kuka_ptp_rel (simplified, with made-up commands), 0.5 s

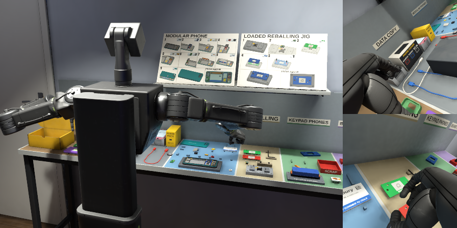R joints 68 60 -90 93 28 -63 120, 599 -385 73, 35 12 -93, 52 -85 8, 13, tips 14 21 90, 14 57 91, 6 36 62, -8 33 56, -18 32 50. L joints 132 116 -131 109 115 -57 -44, 386 421 171, 15 -30 -94, -81 51 -29, 81, tips 13 10 103, 18 -89 104, 3 -89 105, -11 -90 102, -24 -88 86. Torso joints 770. Base. Camera -995 -499 667, 92 28 -26, 29 -96 0

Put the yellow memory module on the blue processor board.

R: PTP_REL {A1 1.32, A2 -8.52, A3 -0.37, A4 -8.24, A5 8.11, A6 12.90, A7 -16.49}
R: GRIP(13.2)
L: PTP_REL {A1 -0.02, A2 0.03, A3 0.06, A4 0.04, A5 -0.02, A6 -0.03, A7 0.03}
